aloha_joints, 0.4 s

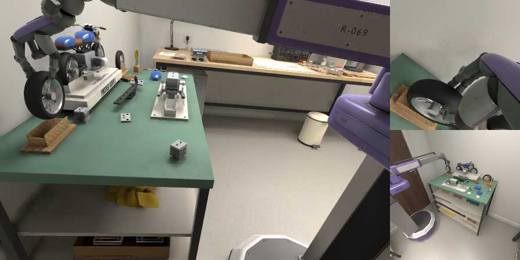R joints 13 93 270 9 -57 -14, 893 -149 1045, 0 0 -100, 100 -1 0, 29, tips 15 25 122, 24 69 123, 6 69 123, -8 28 66, -16 31 57. Torso joints 701. Base. Camera 566 376 1201, -11 -87 -48, -99 7 11
[0.220, 1.631, 0.270, 0.150, -1.003, -0.251, 0.31, 0.015, 0.025, 0.122, 0.024, 0.069, 0.123, 0.006, 0.069, 0.123, -0.008, 0.028, 0.066, -0.016, 0.031, 0.057, 0.701, 0.000, 0.000, 0.000]

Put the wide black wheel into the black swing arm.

[0.319, 1.702, 0.216, 0.212, -1.082, -0.339, 0.15, 0.017, 0.047, 0.115, 0.023, 0.058, 0.121, 0.006, 0.058, 0.119, -0.008, 0.028, 0.064, -0.016, 0.031, 0.058, 0.701, 0.000, 0.000, -0.001]
